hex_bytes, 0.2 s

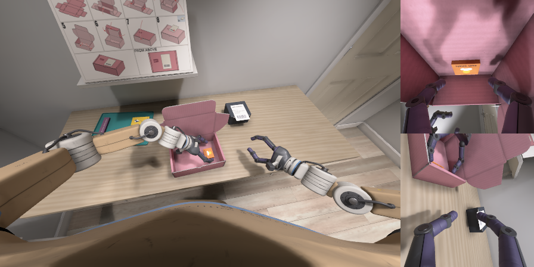R 224 507 281, -57 38 73, 12 -84 53, 36, tips 0 -27 146, 0 26 146. L 38 586 295, 64 75 16, -25 0 97, 82, tips 0 49 146, 0 -50 146. Base. Head 0 56. Camera 1471, 0 83 56, 100 0 0

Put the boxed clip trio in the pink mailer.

800800800800800800B708008008008008008006DE8006AB80080080063B8007F6800800821800800800800800800
